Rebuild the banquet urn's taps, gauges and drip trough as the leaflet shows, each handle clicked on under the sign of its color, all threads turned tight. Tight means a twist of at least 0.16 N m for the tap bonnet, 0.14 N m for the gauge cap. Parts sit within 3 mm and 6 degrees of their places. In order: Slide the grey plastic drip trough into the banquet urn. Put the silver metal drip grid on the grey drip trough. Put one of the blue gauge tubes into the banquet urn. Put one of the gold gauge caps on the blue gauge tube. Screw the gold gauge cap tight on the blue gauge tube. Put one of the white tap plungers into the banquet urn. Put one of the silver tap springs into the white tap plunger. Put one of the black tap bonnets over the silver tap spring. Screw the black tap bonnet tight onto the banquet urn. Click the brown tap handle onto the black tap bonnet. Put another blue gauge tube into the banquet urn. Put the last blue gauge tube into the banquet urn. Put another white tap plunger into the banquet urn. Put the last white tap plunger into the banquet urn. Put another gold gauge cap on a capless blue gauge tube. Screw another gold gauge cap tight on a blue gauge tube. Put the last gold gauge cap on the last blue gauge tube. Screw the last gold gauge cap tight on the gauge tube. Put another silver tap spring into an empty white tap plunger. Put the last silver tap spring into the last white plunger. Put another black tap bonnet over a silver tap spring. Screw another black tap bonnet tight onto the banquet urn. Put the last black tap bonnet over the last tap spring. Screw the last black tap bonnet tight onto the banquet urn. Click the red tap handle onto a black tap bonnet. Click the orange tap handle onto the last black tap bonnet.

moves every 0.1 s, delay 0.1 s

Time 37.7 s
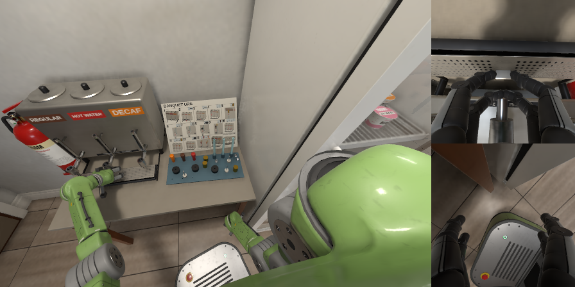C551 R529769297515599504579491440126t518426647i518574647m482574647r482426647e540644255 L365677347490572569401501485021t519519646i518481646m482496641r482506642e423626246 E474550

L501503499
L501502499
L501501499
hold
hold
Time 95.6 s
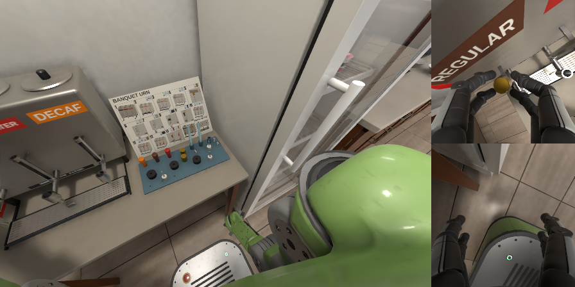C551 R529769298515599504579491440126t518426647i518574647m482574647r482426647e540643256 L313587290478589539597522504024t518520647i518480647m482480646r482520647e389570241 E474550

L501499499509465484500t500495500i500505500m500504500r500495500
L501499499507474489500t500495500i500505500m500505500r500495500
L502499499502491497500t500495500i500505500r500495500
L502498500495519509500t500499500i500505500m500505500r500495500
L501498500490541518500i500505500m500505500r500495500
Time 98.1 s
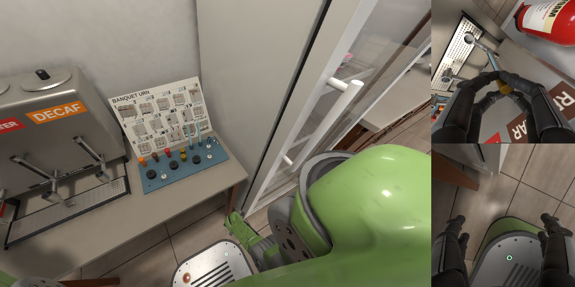C551 R529769298514599504580491440126t518426647i518574647m482574647r482426647e539643256 L313587290479590538417463542000t520501643i518489646m482498643r482511647e381579244 E474550

L499500500492543520500t499505501i500509496m500498500r500492495
L500500500493535516500t499514503i500496499m500487503r500505499
L500501500495526512500t499517503i500489500m500482504r500511500
L501500500498509505500t499517503i500486502m500482504r500512501
L501499499504481492500t499512502m500486503
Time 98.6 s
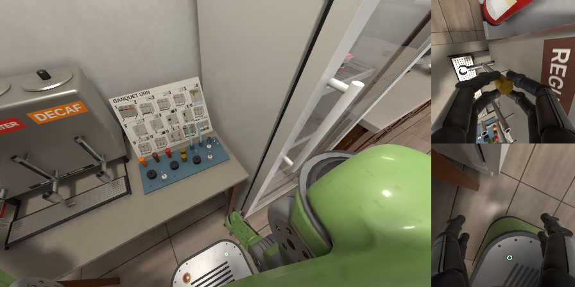C551 R529769298515599504579491440126t518426647i518574647m482574647r482426647e540643256 L313588290479589540471456585014t519516646i518485646m482486645r482515646e381581244 E474550

L502498499510459482500t500503501i500497501m500496501r500503501
L502498499513450478500t500499500
L502498499513448477500m500502500r500499500
L501499500512448477500
L501499500512449477500
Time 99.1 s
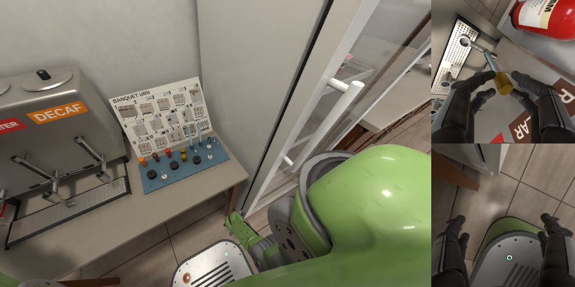C551 R529769298515599504579491440126t518426647i518574647m482574647r482426647e540643256 L313587290478589540408468521025t519521647i518480647m482479647r482520647e384578243 E474550

L501499500513449477500
L502499499513449477500
L502498499512449477500
L501499499512449477500
L501499499512449477500
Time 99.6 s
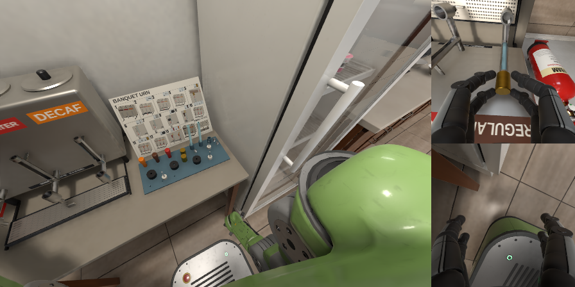C551 R529769298515599504579491440126t518426647i518574647m482574647r482426647e540643256 L313588290478589540420507441025t519521647i518480647m482480647r482520647e387574241 E474550

L502499499513449477500
L502498500513449478500e502497499
L501499500512449478500e499502501
L501499500512449477500e499500501
L501499500511457480500
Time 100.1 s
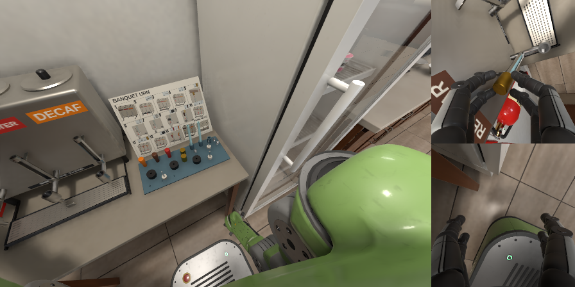C551 R529769298515599504579491440126t518426647i518574647m482574647r482426647e540643256 L313587290477589539507542409025t519520647i518480647m482480647r482520647e389570241 E474550

L502498499507476489500e500499500
L502498499502492497500
hold
hold
hold
hold
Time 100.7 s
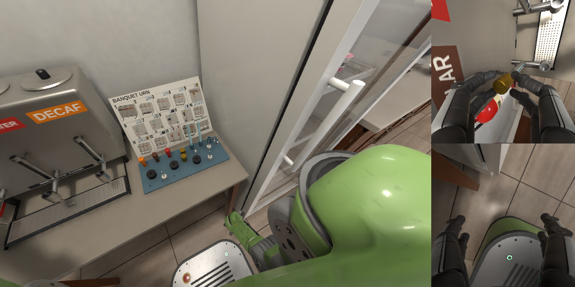C551 R529769298515599504579491440126t518426647i518574647m482574647r482426647e540643256 L313587290477589539540545420025t519520647i518480647m482480647r482520647e390570241 E474550

L503499500
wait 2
L502498500
hold
L502499500500499500500
L501499499504485493500e499500500
L501499499509466484500e499500500
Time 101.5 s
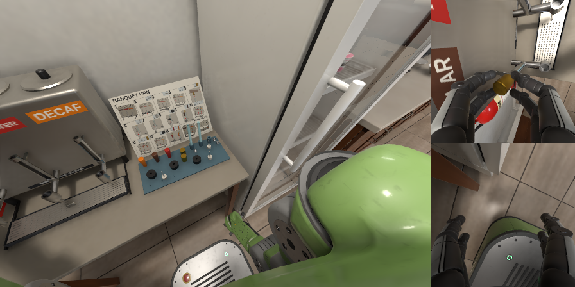C551 R529769298515599504579491440126t518426647i518574647m482574647r482426647e540643256 L313587291477589539540545420025t519520647i518480647m482480647r482520647e390570241 E474550

L501498499512453479500e499499500
L502499500512450478500e500500501
L502499500512449477500e499501501
L502499500513449477500t500498500i500502500m500502500r500498500e499500501
L501499499512453479500t500494500i500506500m500506500r500495500e499500500
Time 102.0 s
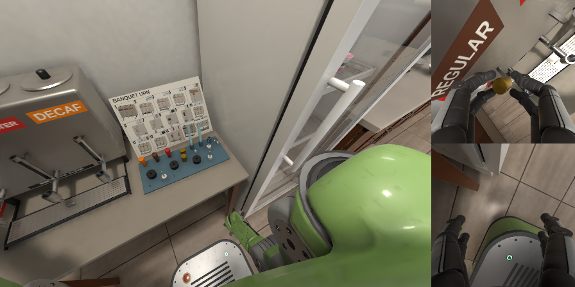C551 R529769298515599504579491440126t518426647i518574647m482574647r482426647e540643256 L313587291478589539594531483025t519520647i518480647m482480647r482520647e389570241 E474550

L501499499510459482500r500495500e499500501
L501499499507469486500t500494500i500506500m500506500r500494500
L502498500505479491500t500495500i500506500m500506500r500494500
L502498500500502502500t500495500i500501500m500506500r500494500
L502499500493529513500t500495500m500501500r500494500
